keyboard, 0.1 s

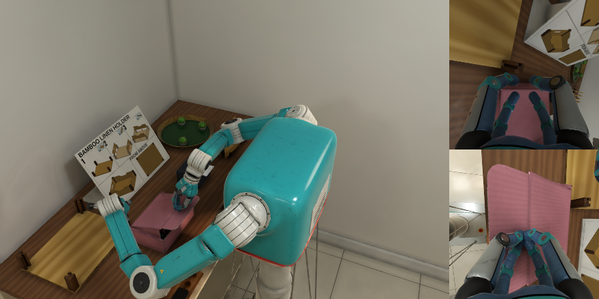R -191 1118 1130, -40 89 -20, -39 3 92, 1, tips 0 -7 124, 7 0 124, 0 7 124, -6 0 123. L -405 1110 1108, -10 75 65, -62 -56 55, 26, tips 0 20 123, 20 0 123, 0 -20 123, -20 0 123. Base. Camera 1261, -1 60 80, 100 2 0

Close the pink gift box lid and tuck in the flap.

R> d4 f7 s2 i1 x1 L> d1 f2 w15 k3 e3 x1
